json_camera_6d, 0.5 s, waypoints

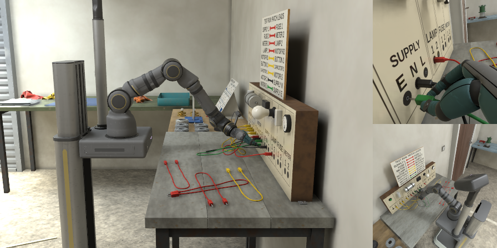R 299 87 1625, 83 55 2, -7 14 -99, 0, tips 14 30 104, 14 49 105, 5 34 54. Base. Camera 499, 0 -98 -21
{"arm": {"position": [0.299, 0.087, 1.625], "rotation": [0.546, -0.823, -0.156, -0.073, 0.139, -0.988], "gripper": 0.000, "thumb": [0.014, 0.030, 0.104], "index": [0.014, 0.049, 0.105], "middle": [0.005, 0.034, 0.054]}, "base": [0.000, 0.000, 0.000]}

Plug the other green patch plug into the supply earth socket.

{"arm": {"position": [0.317, 0.086, 1.627], "rotation": [0.551, -0.821, -0.153, -0.070, 0.137, -0.988], "gripper": 0.000, "thumb": [0.016, 0.054, 0.094], "index": [0.018, 0.025, 0.093], "middle": [0.005, 0.034, 0.054]}, "base": [0.000, 0.000, 0.000]}
